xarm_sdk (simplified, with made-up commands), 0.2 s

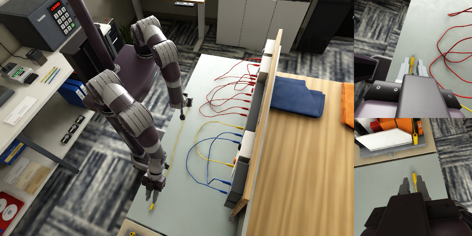R 328 -468 73, -1 -65 -76, -100 -1 1, 23. L 295 111 72, -5 64 -77, 100 9 1, 23. Base. Camera 611 -561 1031, -29 47 -84, 92 36 -12
right.set_servo_cartesian([328.4, -468.1, 73.1, 179.1, -40.3, -89.1])
right.set_gripper_position(206)
left.set_servo_cartesian([295.0, 110.9, 72.0, 179.3, -40.0, 95.6])
left.set_gripper_position(206)
base.move(0.0, 0.0, 0.0)

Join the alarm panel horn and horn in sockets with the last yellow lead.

right.set_servo_cartesian([328.0, -472.5, 56.3, 179.1, -40.3, -89.1])
left.set_servo_cartesian([296.1, 114.4, 55.0, 179.3, -40.1, 95.0])
base.move(-0.1, 0.0, 0.0)
